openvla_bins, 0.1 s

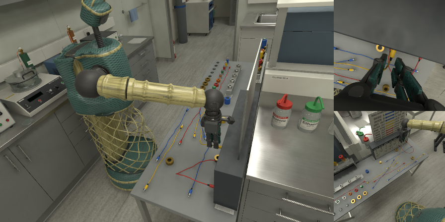R 212 140 928, 15 79 59, -42 59 -69, 23. Camera 875, -12 -79 -60

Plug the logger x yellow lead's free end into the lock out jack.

114 121 133 128 126 127 52
